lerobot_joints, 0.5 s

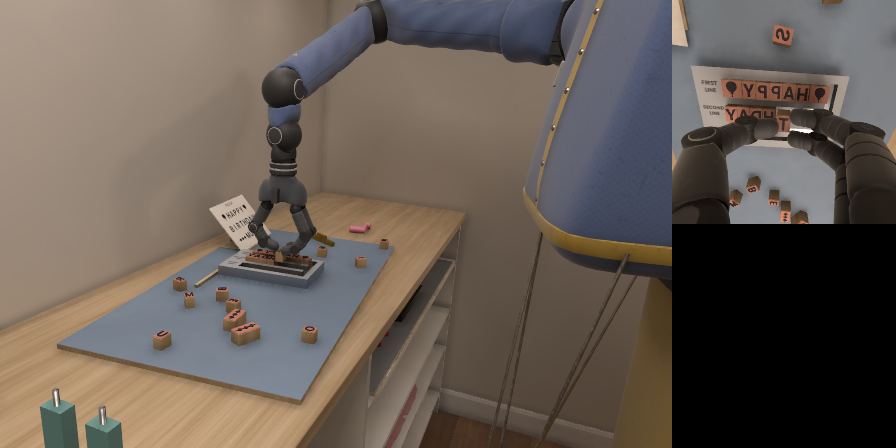R joints 99 37 -120 114 -65 -3 -12, 666 -185 67, 0 1 -100, -100 7 0, 10, tips 0 -18 159, 15 15 160, -15 15 161. Torso joints 802. Base. Camera 328 868 455, 19 -94 -28, -98 -21 5
{"j1.pos": 98.9, "j2.pos": 37.2, "j3.pos": -119.7, "j4.pos": 114.0, "j5.pos": -64.6, "j6.pos": -3.2, "j7.pos": -11.8, "grip.pos": 7, "thumb_x.pos": 0.0, "thumb_y.pos": -17.7, "thumb_z.pos": 158.8, "index_x.pos": 15.2, "index_y.pos": 15.3, "index_z.pos": 160.3, "middle_x.pos": -15.2, "middle_y.pos": 15.2, "middle_z.pos": 160.5, "t1.pos": 802.0, "forward.pos": 0.0, "left.pos": 0.0, "turn_left.pos": 0.0}

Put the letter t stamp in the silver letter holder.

{"j1.pos": 97.6, "j2.pos": 37.0, "j3.pos": -120.0, "j4.pos": 113.1, "j5.pos": -63.8, "j6.pos": -4.3, "j7.pos": -12.5, "grip.pos": 0, "thumb_x.pos": 0.0, "thumb_y.pos": -14.6, "thumb_z.pos": 156.9, "index_x.pos": 15.2, "index_y.pos": 11.8, "index_z.pos": 158.7, "middle_x.pos": -15.2, "middle_y.pos": 11.6, "middle_z.pos": 158.9, "t1.pos": 802.0, "forward.pos": 0.0, "left.pos": 0.0, "turn_left.pos": 0.0}
